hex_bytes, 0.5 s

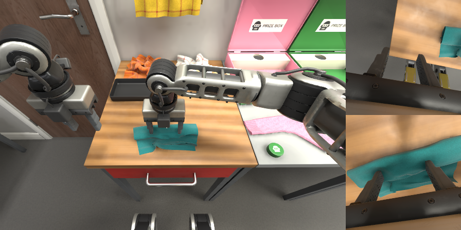R -24 419 267, 0 100 0, 100 0 0, 80. L -230 335 227, 0 100 0, 100 0 0, 52. Base. Head 0 52. Camera 1248, 0 79 62, 100 0 0

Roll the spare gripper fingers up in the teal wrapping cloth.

8A07FE80480080080045280080080080080080087B800800800800800
